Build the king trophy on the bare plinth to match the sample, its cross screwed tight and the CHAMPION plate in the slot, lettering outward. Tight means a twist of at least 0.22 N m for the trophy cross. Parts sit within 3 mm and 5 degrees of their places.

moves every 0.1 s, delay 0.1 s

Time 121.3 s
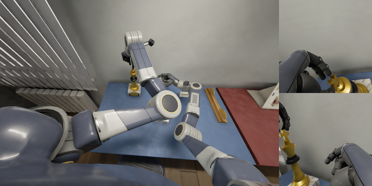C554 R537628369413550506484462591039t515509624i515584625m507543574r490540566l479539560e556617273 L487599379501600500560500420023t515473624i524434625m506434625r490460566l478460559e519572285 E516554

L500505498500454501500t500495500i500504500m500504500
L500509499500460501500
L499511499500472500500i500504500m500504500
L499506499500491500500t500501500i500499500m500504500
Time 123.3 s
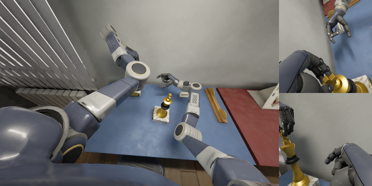C554 R537628368413550506484462591039t515509624i515584625m507543574r490540566l479539560e556617272 L489603380500600500401500513006t516464623i525441624m506445623r490459557l478458551e492563317 E516554

L502499495500534500500t500492498i499504499m499503499l500500501
L501499496500517500500t500501500i500499500m499500500r500500501
L500499497500507500500t500502500i501498500m499498500
L500499497t500502500i500497500m499497500
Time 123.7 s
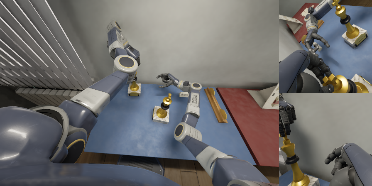C554 R537628368413550506484462591039t515509624i515584625m507543574r490540566l479539560e556617272 L489603380500600500407500538011t515468624i525439625m505444623r490459558l478458552e484562322 E516553

Lt501502499i500496500m499496500
Lt500504500i500495500m501493501r500501503l500500501
Li500498500m501493501r500502503l501503503
L500497499500494500500m502495502r500500505l500501503
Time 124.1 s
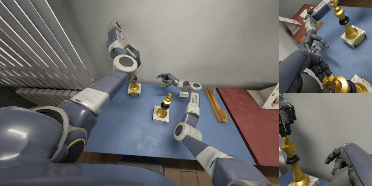C554 R537628368413550506484462591039t515509624i515584625m507543574r490540566l479539560e556617272 L489603380500600500407500537020t516471624i524434625m505437624r490460560l478459553e484562322 E516554

L499492499500483500500m501497501r500500504l500501502e512496494
L499489499500469500500i499500501r500499503l500500502e524497486
L499490499500454501500r500500502e534500479
L499493498500445501500r500500502l500500502e539504473
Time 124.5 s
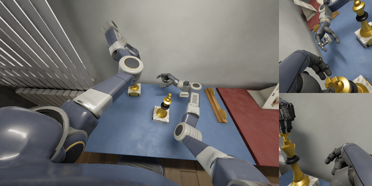C554 R537628368413550506484462591039t515509624i515584625m507543574r490540566l479539560e556617272 L488599380500600500400500492023t515472624i524435626m506435625r490460564l478460556e495561316 E516554

L499496498500443500500e539507468
L498499498500443500500l500500502e537509464
L498500498500442501500l501501502
L498499498500444501500e529514460
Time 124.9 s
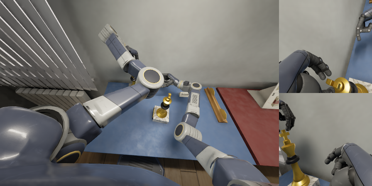C554 R537628369413550506484462591039t515509624i515584625m507543574r490540566l479539560e556617272 L488599380501600499443499418023t515472624i523435626m506435625r490460566l478461559e511565300 E516554

L499498498501447501500
L499499498500449501500e517508469
L499500499500452501500
L500499499500454502500
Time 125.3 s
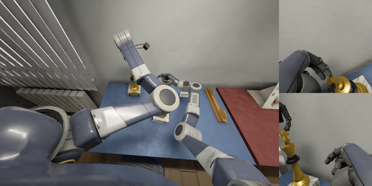C554 R537628369413550506484462591039t515509624i515584625m507543574r490540566l479539560e556617273 L487598380501600499518499402023t515472624i523435626m506435625r490460566l479461559e519570287 E516554

L500500499500453502500e499511497
L500502499500452501500
L500504498501454500500t500497500i500506499m500504500
L499509498500459501500
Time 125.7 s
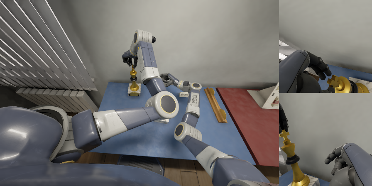C554 R537628369413550506484462591039t515509624i515584625m507543574r490540566l479539560e556617272 L487600379500600500582500443019t515471624i523438625m506437625r490460566l479461559e517574288 E516553

L500511499500470500500t500497501i500506500m500504501
L499507499500489500500t499497500i500499500m500504500e497497507
L499503499500509500500t499502500m500505500
L500500499500527499500t500490497i499505498m500504498
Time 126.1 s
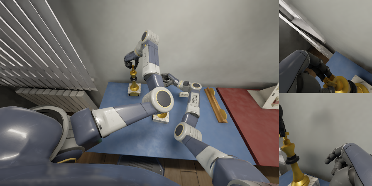C554 R537628368413550506484462591039t515509624i515584625m507543574r490540566l479539560e556617272 L487603379500600500588500453015t515470624i523439625m506441625r490460566l479461559e516574290 E516554

L499500499500539499500t502479493i498512497m500508496r500500497l500500498
L499499500500545500500l501500497
L498499501500546500500t502480492i498514495m500506496r500500497
L499499501500546500500t503476490i498516494m499508496r500500497l501499497
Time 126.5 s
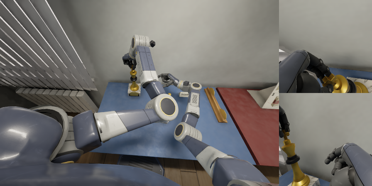C554 R537628369413550506484462591039t515509624i515584625m507543574r490540566l479539560e556617273 L487603380501600499543499410008t515465623i523441625m506445623r490460563l479461557e519575285 E516554

L499499501501547500500t504473488i498517493m499509495r500500497
L500499500501548500500t505470486i497518492m499511494r500500497l500500498
L500499500500550500500t505468484i496518491m499512493r500500497l500500498
L501499500500552500500t505470486i496518492m499512494l500500498
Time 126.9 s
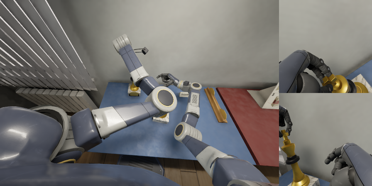C554 R537628369413550506484462591039t515509624i515584625m507543574r490540566l479539560e556617272 L487603380500600499462499407006t514465623i524442625m504445623r491460559l479460553e515570293 E516553

L501499500501555500500t506471486i496517492m500511494r499499498l500499498e472488541
L501499500500558500500t506472487i496516493m501510495
L502499499500559499500e461489541
L502499499500558499500t505473488m501509495r500499499l500499499
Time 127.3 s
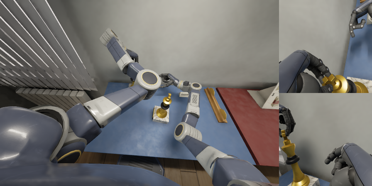C554 R537628369413550506484462591039t515509624i515584625m507543574r490540566l479539560e556617272 L488603381500600500409500459006t515465623i522441625m505446623r490460557l479459552e502566310 E516553

L502499498500556500500i499517493m501508496
L502499498500552500500t503478491i499514495m500506497e458490528
L501499497499536500500t501491497i500505498m499503498
L501499496500519500500t500501500i499500500m499500500r500501501l500501501
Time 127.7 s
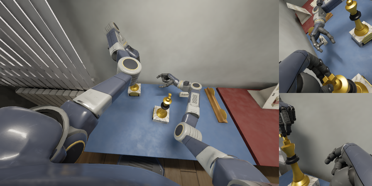C554 R537628368413550506484462591039t515509624i515584625m507543574r490540566l479539560e556617272 L489603380500600500406500533008t515466623i522440625m505446623r490459557l478459551e486562321 E516554

L500499497500508500500t500502500i499498500m499498500
L500499497t500502500i499497500m499497500
Lt500503500i499496500m500495500
Lt500504500i501495500m501493501r500500503l501501502
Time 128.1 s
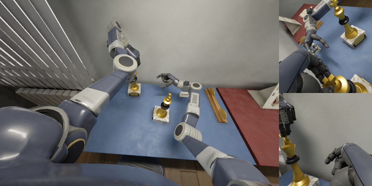C554 R537628368413550506484462591039t515509624i515584625m507543574r490540566l479539560e556617272 L489603380500600500407500538016t515470624i521436625m504441623r490460558l478460552e484562322 E516554

L500499499500498500500i502498500m501493502l501501504
L500495499500488500500i502499500m501495502r500501503l500501503
L499490499500476500500m501497501r500499504l500500502
L499489499500463500500t500500501r500499504l500500502e528498483
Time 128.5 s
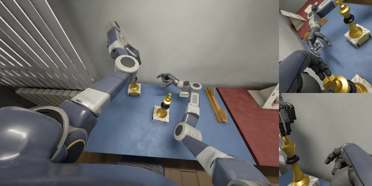C554 R537628368413550506484462591039t515509624i515584625m507543574r490540566l479539560e556617272 L488600380500600500401500512022t515472624i523435625m506435625r490460563l478461556e488562319 E516554

L499490499501453500500e535497478
L499494498500449500500r500500502l500500502e537504472
L499498498500447500500r500500502e535507470
L498500498500447501500l501500502
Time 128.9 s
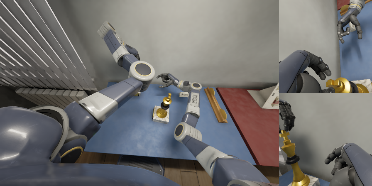C554 R537628368413550506484462591039t515509624i515584625m507543574r490540566l479539560e556617272 L488598380501600500422500438023t515472625i523435625m506435625r490459566l478461558e504563308 E516554

L498500498500447501500e531511463
L498499498500447501500
L498499498500448501500e521514465
L499500498500450501500e516510470
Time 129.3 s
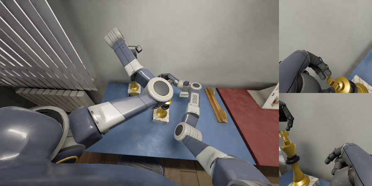C554 R537628369413550506484462591039t515509624i515584625m507543574r490540566l479539560e556617272 L487599380501600499481499402023t515472625i523435625m506435625r490459566l479461560e516568292 E516553

L500499498500453501500e511507477
L500499498500454501500
L500499499500454501500
L500501499500453501500
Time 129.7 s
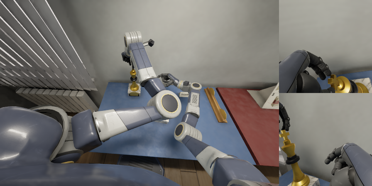C554 R537628369413550506484462591039t515509624i515584625m507543574r490540566l479539560e556617273 L487599379501600500550499414023t515472625i523435625m506435625r490459566l479461560e519572285 E516554

L500502499500450501500e491501517
L500505498500450501500
L500509498500457500500e487489527
L499510498500469500500t500494500i500505500m500504500e489489522
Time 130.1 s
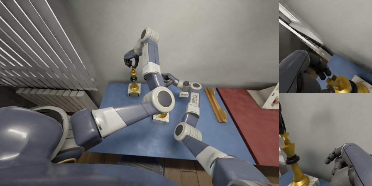C554 R537628369413550506484462591039t515509624i515584625m507543574r490540566l479539560e556617272 L488601379500600500595500468023t515472625i523435625m506435625r490459566l479461560e515571293 E516553

L499506499500485500500e493493513
L499502499t500494500i500505500m500504500e497497505
Lt500499500i500505500m500504500e498500503
Li500505500m500504500
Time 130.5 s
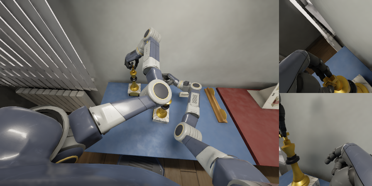C554 R537628369413550506484462591039t515509624i515584625m507543574r490540566l479539560e556617272 L488603379500600500598500481012t515468625i524441626m506440625r490459566l479461560e513569296 E516554

Lm500505500
Li500500499m500505500
Lm500505500
Lm500505500
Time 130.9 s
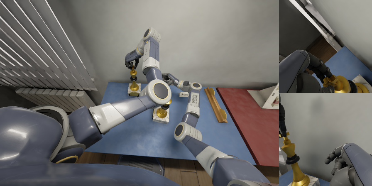C554 R537628369413550506484462591039t515509624i515584625m507543574r490540566l479539560e556617272 L488603379500600500598500481010t515469625i524441625m506445625r490459566l479461560e513570296 E516553

Lt500492498i500503499m500502499
Lt502476492i498511497m499509495r500500498l500500498
Lt504463483i497517493m499515490r500500497
L499500499500505500500t505459478i496520491m498519488l501500497
L498500499500520500500i496520491m500519488r500500497
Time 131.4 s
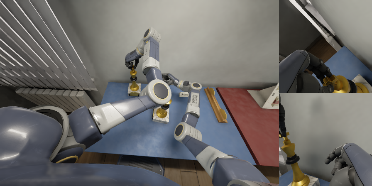C554 R537628369413550506484462591039t515509624i515584625m507543574r490540566l479539560e556617272 L488603379500600500598500480006t515466624i524443625m503447625r490459564l479461558e514570295 E516554

L498500499500534500500i495520491r500500497l501500498
L499500500501538500500l500500498e511508477
L500500501500537500500r500500497l500500498
L501500501500537500500
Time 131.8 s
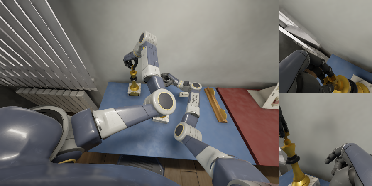C554 R537628369413550506484462591039t515509624i515584625m507543574r490540566l479539560e556617273 L487603379500600500573500431005t515466624i529445624m507446625r491460561l479461555e519574286 E516553

L501500500500537500500t506459478r500500497l500499498e506492491
L501500499500536500500
L502500499500535500500
L502500499500533499500i490519491r499499498l500499498
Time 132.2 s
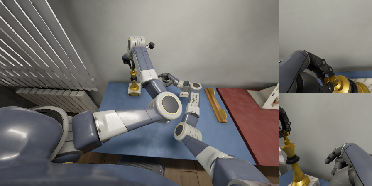C554 R537628369413550506484462591039t515509624i515584625m507543574r490540566l479539560e556617272 L487603380499600500527500404005t516466625i529445625m507446625r491460558l479460553e520570284 E516554

L501500499500532499500
L501500498500531500500t505459478i490521490m498518489
L502500498500530500500i491522489r500498499l500499500e492489518
L502500498499528500500
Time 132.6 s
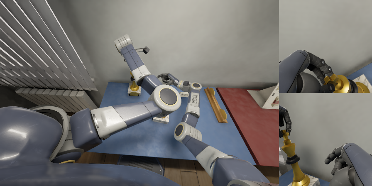C554 R537628368413550506484462591039t515509624i515584625m507543574r490540566l479539560e556617272 L487603380499600500487500401006t519466625i527442626m506448624r490459556l478459551e518565290 E516553

L502500498499526499500m499514491
L502500498499524499500
L502500497499522500500t499460478i495526487m499511493
L502500497499520500500
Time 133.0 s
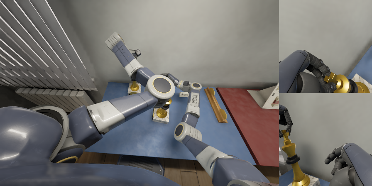C554 R537628368413550506484462591039t515509624i515584625m507543574r490540566l479539560e556617272 L487603381500600501452500412004t523465625i523440626m505452622r490457556l478458551e514563297 E516554

L502500497499515500500t495460478m499509495e491494513
L502501496499508500500t493460478m498507496
hold
L502501496499502500500
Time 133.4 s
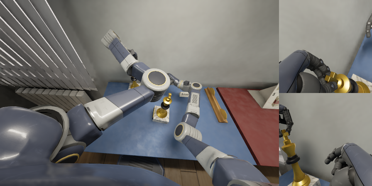C554 R537627368413550506484462591039t515509624i515584625m507543574r490540566l479539560e556617272 L487602381500600501438501421004t524465624i524440626m506452623r490457556l478458551e512561300 E516554

Lt492461478i495525488
L501501497
L501501497498497500500t494475490i497516494m500504498
L502500497498487500500t499496499i499503499m500501499
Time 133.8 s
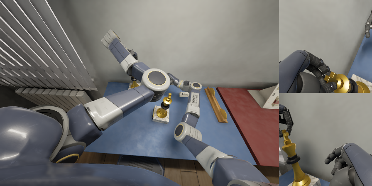C554 R537628368413550506484462591039t515509624i515584625m507543574r490540566l479539560e556617272 L487602381500600501439501421004t523465624i524439626m506452623r490457556l478458551e512561299 E516554

L503500497499479500500t500501500i500499500m500499500
L503500496499476500500t501502500i500498500m500499500
L502500496499476500500t501503500i500496500m500498500e510504483
L501500497499477500500t499506500i500494500m500493500r500501501l500501501
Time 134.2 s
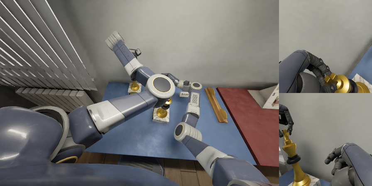C554 R537628368413550506484462591039t515509624i515584625m507543574r490540566l479539560e556616272 L488602381500600500466500406010t523467625i524438626m506447624r490457556l478458551e517564292 E516554

L501496497500481500500t496509500i500491500m500484500r500501502l500500503
L501487498500490500500t494507500i500495500m500483500r500502506l500501504
L498478498t494504500m500489501r500501504l501503504
L495472496i500501499m500498501l501502504e498484506
